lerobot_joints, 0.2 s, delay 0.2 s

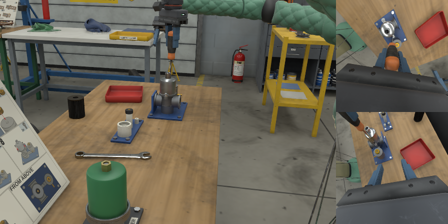R joints 97 54 -91 93 -52 69 123, 837 -247 226, -1 66 -75, 100 1 0, 50. L joints 128 14 -121 96 126 -70 120, 745 -83 257, 0 0 -100, 82 -58 0, 29. Torso joints 565. Camera 399 1098 467, 27 -89 -36, -95 -30 2
{"right_j1.pos": 96.5, "right_j2.pos": 54.4, "right_j3.pos": -90.9, "right_j4.pos": 92.7, "right_j5.pos": -52.5, "right_j6.pos": 69.4, "right_j7.pos": 122.7, "right_grip.pos": 46, "left_j1.pos": 127.6, "left_j2.pos": 13.7, "left_j3.pos": -121.1, "left_j4.pos": 95.8, "left_j5.pos": 126.2, "left_j6.pos": -69.7, "left_j7.pos": 120.1, "left_grip.pos": 26, "t1.pos": 564.8}

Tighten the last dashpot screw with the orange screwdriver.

{"right_j1.pos": 96.5, "right_j2.pos": 54.4, "right_j3.pos": -90.9, "right_j4.pos": 92.7, "right_j5.pos": -52.5, "right_j6.pos": 69.4, "right_j7.pos": 122.6, "right_grip.pos": 46, "left_j1.pos": 126.5, "left_j2.pos": 14.2, "left_j3.pos": -119.9, "left_j4.pos": 95.9, "left_j5.pos": 124.8, "left_j6.pos": -70.5, "left_j7.pos": 112.4, "left_grip.pos": 0, "t1.pos": 565.1}
